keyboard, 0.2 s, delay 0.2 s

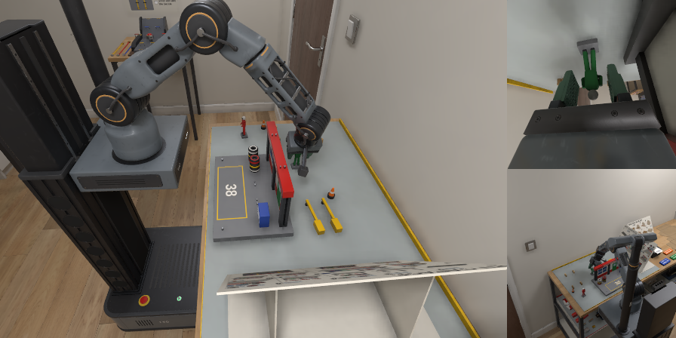R 150 535 674, -4 88 47, -100 0 -8, 48. Base. Camera 609, 0 67 74, 100 -1 0

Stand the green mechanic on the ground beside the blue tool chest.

> a1 r18 s4 k5 l1
